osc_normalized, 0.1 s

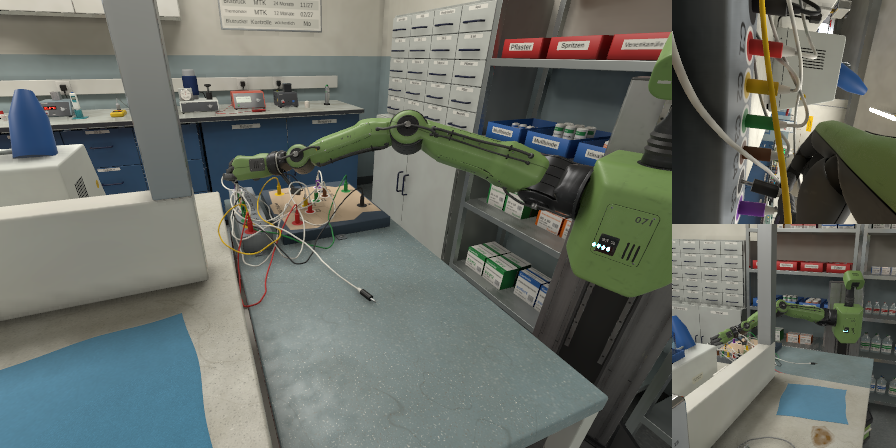R 548 -818 88, 12 -90 -42, 97 2 23, 0, tips 15 37 107, 19 52 108, 7 45 63, -10 43 56. Base. Camera 905 98 411, -56 -70 -45, -78 63 1

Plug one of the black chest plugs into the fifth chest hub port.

[0.001, 0.019, -0.003, -0.001, -0.003, 0.012, 1.00, 0.003, 0.010, -0.010, 0.000, -0.006, -0.005, 0.000, 0.000, 0.000, 0.000, 0.000, 0.000, 0.000, 0.000, 0.000]
